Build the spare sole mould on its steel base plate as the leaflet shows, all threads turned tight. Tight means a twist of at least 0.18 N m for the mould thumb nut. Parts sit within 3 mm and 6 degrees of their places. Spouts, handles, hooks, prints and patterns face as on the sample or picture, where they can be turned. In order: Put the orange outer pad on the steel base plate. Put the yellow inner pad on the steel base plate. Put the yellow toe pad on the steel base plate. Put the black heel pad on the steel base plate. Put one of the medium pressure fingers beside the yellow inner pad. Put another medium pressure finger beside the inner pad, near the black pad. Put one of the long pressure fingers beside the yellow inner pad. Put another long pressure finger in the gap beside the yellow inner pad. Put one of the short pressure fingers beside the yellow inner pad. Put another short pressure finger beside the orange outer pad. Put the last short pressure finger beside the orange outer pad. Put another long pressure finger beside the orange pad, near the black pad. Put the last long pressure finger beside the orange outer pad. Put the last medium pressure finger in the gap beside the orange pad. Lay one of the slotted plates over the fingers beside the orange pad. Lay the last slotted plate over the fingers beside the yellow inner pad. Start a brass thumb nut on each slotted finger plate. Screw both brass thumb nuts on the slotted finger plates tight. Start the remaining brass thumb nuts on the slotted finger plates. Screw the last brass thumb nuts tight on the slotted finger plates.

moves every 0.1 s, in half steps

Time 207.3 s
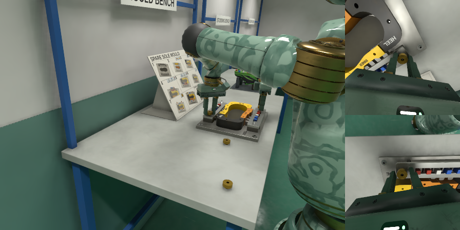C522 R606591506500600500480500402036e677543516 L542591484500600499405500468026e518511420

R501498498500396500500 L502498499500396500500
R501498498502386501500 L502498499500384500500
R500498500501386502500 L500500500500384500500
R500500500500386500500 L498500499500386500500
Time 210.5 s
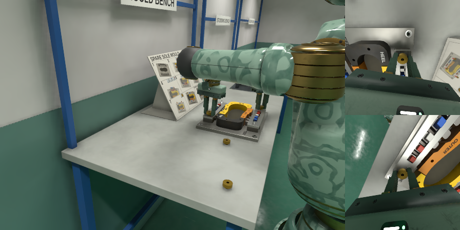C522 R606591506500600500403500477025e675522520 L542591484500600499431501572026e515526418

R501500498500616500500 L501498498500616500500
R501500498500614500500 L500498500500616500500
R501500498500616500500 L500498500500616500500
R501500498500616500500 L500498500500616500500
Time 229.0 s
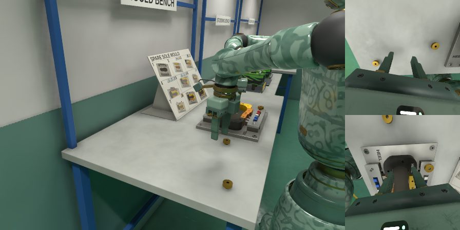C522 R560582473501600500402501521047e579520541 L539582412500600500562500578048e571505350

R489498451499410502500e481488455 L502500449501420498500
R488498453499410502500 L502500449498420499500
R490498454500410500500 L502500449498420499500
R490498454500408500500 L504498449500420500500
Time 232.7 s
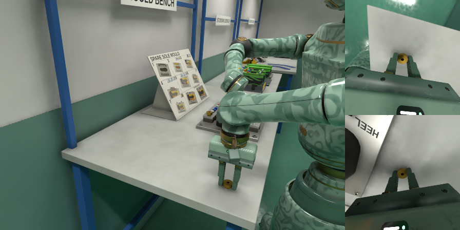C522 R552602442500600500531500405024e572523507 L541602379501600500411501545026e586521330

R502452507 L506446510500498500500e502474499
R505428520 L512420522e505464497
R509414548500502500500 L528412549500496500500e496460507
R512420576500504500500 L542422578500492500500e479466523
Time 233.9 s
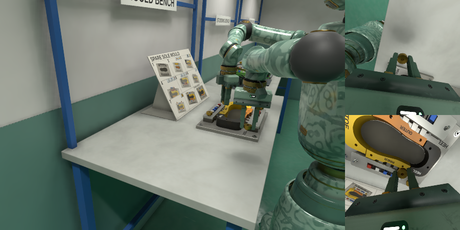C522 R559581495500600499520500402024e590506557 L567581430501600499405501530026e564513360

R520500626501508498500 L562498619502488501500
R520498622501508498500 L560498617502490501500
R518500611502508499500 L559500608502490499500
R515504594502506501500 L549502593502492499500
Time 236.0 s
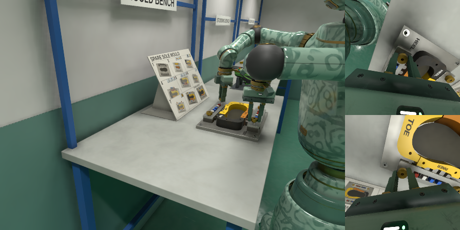C522 R564589528500600500513500401024e611511577 L584589463500600499402501520026e558522397

hold
hold
hold
R501502498 L502504501
R501506498500502500500 L502508499
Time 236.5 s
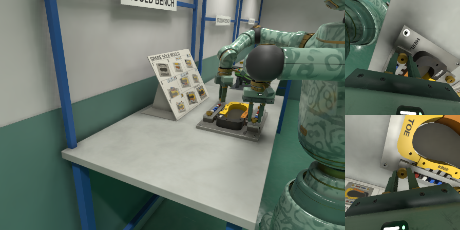C522 R564590528500600500513500401024e611512577 L584590463500600499402501520026e558522397

R500506500500508500500 L501506498500508500500
R500502500498520499500 L500502500500522500500
R500498500500556500500 L500500500500558500500
R500498500500594500500 L502500501500592500500
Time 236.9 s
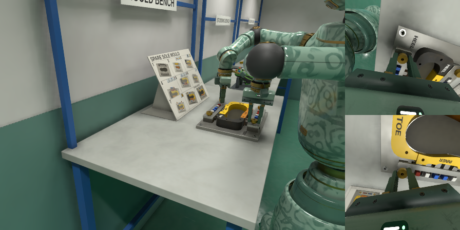C522 R564590528500600500485500401024e611513577 L584590463501600499412501547026e558521397

R501498498498612499500 L502500501500610500500
R501498498498616499500 L502500501500616500500
R501498498500614500500 L502500501500616500500
R501498498498616501500 L502500501500616500500
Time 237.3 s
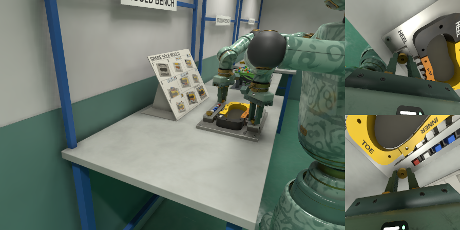C522 R564590528501600500417501445024e612516578 L584590463501600499474501597026e559515398

R501498498498616501500 L502500501500616500500
R499498498500616500500 L502500501500618500500
R499498498499616502500 L502500501500618500500
R499498496499616502500 L502500501500616500500e507468512
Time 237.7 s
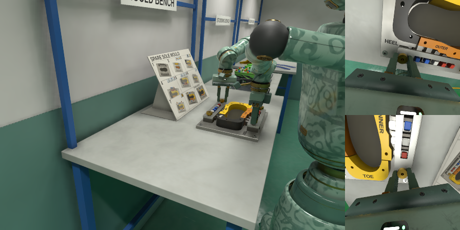C522 R564590528501600500403501525024e613520579 L584591463501600499555501584026e559509400

R499498498498616501500 L502500501500616500500
R499498498499616502500 L502500501500616500500
R497498497499616502500e500510500 L502500501500616500500
R497498497499616502500 L502500501500616500500
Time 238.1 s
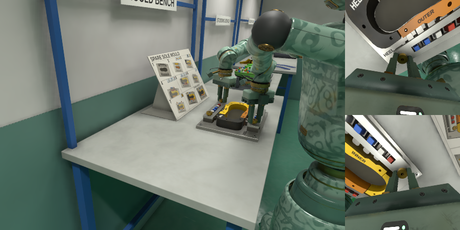C522 R565590528501600500454500589024e613523579 L584591463501600499599500516026e561503403

R497498497499616502500 L502500501500616500500
R497498497499614502500 L502500501500616500500
R497498497499616502500 L502500501500618500500
R496498499499616502500 L502500501500616500500
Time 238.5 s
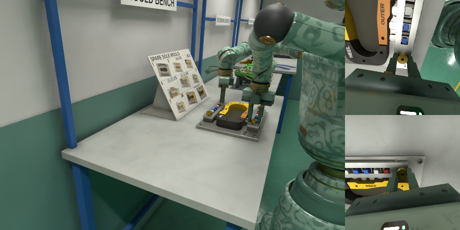C522 R565590528501600500534500594024e614526579 L584591463500600499578499438026e562499404

R496498499500614500500 L502500501500614500500
R496498499500616500500 L502500501501616498500
R496498499500616500500e501512498 L502500501501618498500
R498498499500616500500 L502500501500618500500
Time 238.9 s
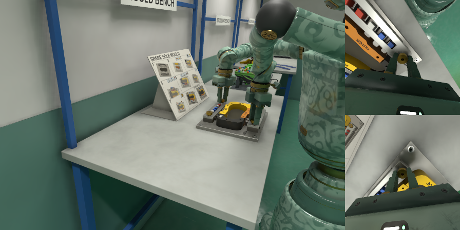C522 R564590528501600500592500538024e614530579 L584591463500600499506499400026e563497406

R498498499500616500500 L502500501500616500500
R498498499500616500500 L502500501501616498500
R498498499500616500500 L502500501500614500500
R498498499500616500500 L502500501500614500500
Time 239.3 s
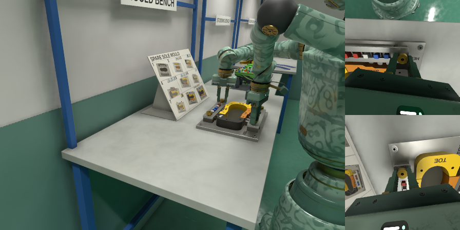C522 R564590528500600500590500457024e615533579 L583591463500600499431499428026e564494407

R500498500500616500500e501514498 L502500501500612500500
R500498500498612499500 L502500501500600500500
R501498498498594499500 L502500501500564500500
R501498498500574500500e503546488
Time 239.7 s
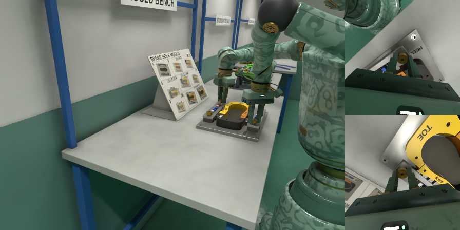C522 R564591528500600500538500408024e615537578 L583591463500600499402500478026e565493408

R501500498498556499500e507574481
R501500498498532499500
hold
hold
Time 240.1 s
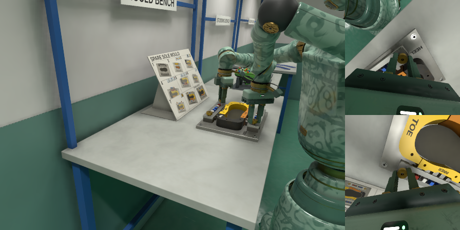C522 R564590528500600501519501402024e616546576 L583591463500600499402500478026e565493408

R501500498498476499512 L502500501501476498511
R501500498498448499500 L502500501501450498500
R502500499500420500500 L502500501500420500500
R502498501499398502500 L502500501500396500500
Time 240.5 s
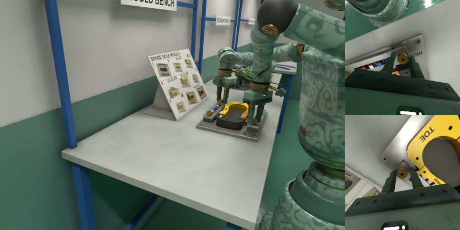C522 R564591528500600500558500418036e616544577 L584591463501600499420500441037e565494407

R502498501500386500500 L502500501500384500500
R500498500500384500500 L500500500500384500500
R501498498500386500500 L501500498500386500500e499502498
R500498500499384502500 L501498498500384500500
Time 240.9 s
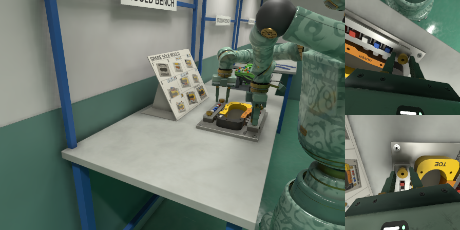C522 R564591528501600500599499488036e616539578 L584591463501600499490499401037e564496406

R502498501499384502500 L502498499500384500500
R502500501500384500500 L500500500500384500500
R501500498502386501500 L500500500500386500500
R500498500502386501500 L500498500500386500500
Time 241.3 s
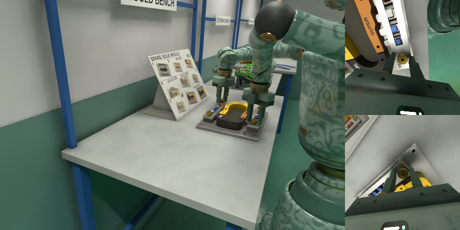C522 R564591528500600500576500565036e615535578 L584591463501600499567499426037e563498405

R500498500500384500500 L502498501500384500500
R500498500500384500500 L500500500500384500500
R501498498499384502500 L500500500500384500500
R502498499499386502500 L501500498500386500500
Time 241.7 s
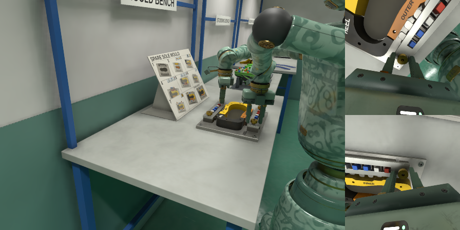C522 R564591528500600500502500600036e614531579 L584591463501600499600499500037e561501403

R502500501500386500500 L502498499500384500500
R500500500500384500500 L502498501500384500500
R500498500500386500500 L500500500498386499500
R500498500500384500500 L500500500498384499500
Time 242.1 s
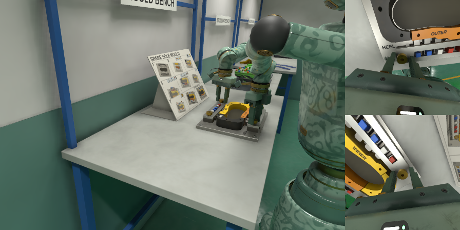C522 R564591528500600500428500569036e614528579 L584591463501600499568500574037e560506402

R502498501500384500500 L501500498499384502500
R500498500500384500500 L502500499499384502500
R502498501500384500500 L502500501500384500500
R500500500500386500500 L500498500500384500500
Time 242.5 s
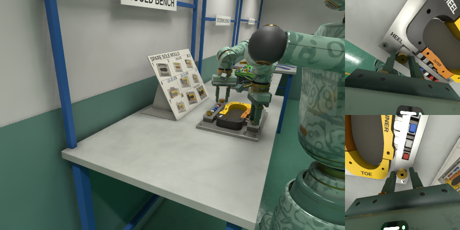C522 R564591528501600500400501493036e613525579 L584591463501600499490501600037e559512400

R500500500500386500500 L500498500500386500500e496522491
R501498498499386502500 L500500500500386500500
R502498499500384500500 L501500498500386500500
R502498501500388500500 L501500498500388500500
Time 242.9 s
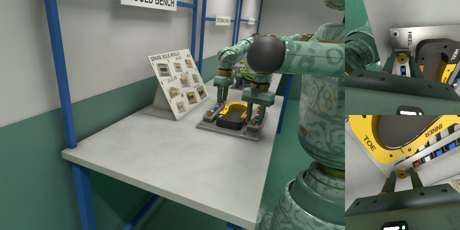C522 R564591528500600500430500428036e613522579 L584591463501600499427501568037e558517398

R500498500500408500500 L500500500500408500500
R500500500500436500464 L502500501500434500463
R500500500500486500500 L502500501500486500500
R502500499500534500500 L500498500500536500500
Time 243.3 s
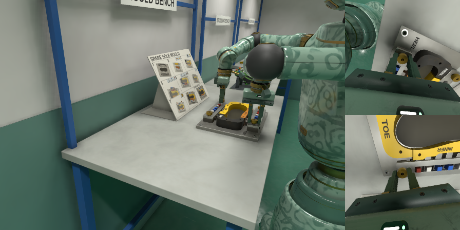C522 R564591528500600500465500407025e613520579 L584591463501600499406501533026e558521397

R502500499500578500500 L500498500500578500500
R501500496500604500500 L502498501500602500500
R501500496500616500500 L502498501500614500500
R501500496500616500500 L502498501500616500500
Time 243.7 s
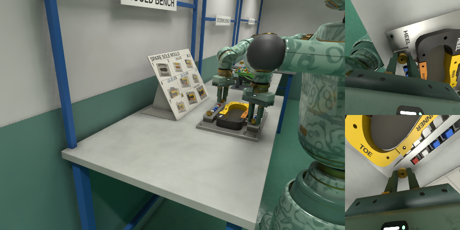C522 R564591528500600500412500453025e613523579 L584591463501600499451502587026e558516398

R501500496500618500500e500510500 L502498501500618500500
R499500496498618499500 L502498501502618501500
R499500496498618499500 L502498501502618501500
R499500496498618499500 L502498501500616500500
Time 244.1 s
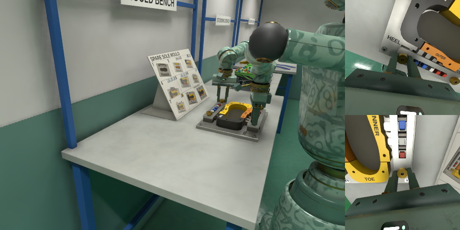C522 R564591529500600500406500534025e614525579 L584591463501600499532501595026e559510400

R499500496498618499500 L502498501500616500500
R497500495498618499500 L502498501502618501500
R497500495498618499500 L502498501502616501500
R497500495498618499500 L502498501500616500500
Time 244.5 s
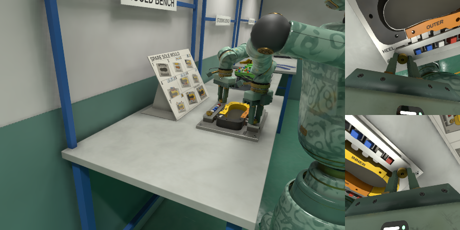C522 R565591528501600500462500593025e614529579 L584591463500600499592500540026e560505402

R497500497498618499500 L502498501500616500500
R497500497498618501500 L502498501501616498500
R497500497499616502500 L502498501501616498500
R497500497500618500500 L502498501500618500500
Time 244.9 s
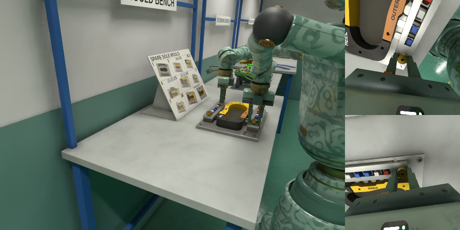C522 R565591528501600500543499590025e615533579 L584591463500600499591499458026e562501404

R496500499498618501500 L502498501500616500500
R496500499499618502500 L502498501501614498500
R496500499500618500500e499516496 L502498501501616498500
R496500499500618500500 L502498501500616500500
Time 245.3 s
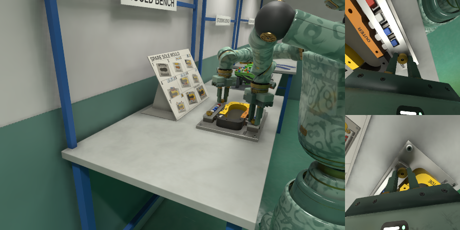C522 R564591528501600500596499529025e615537578 L583591463500600499530499405026e563498405

R498500499500618500500 L502500501500616500500
R498500499500618500500 L504500501500616500500
R500500500500620500500 L504500501500616500500
R500500500500618500500 L502500501500616500500
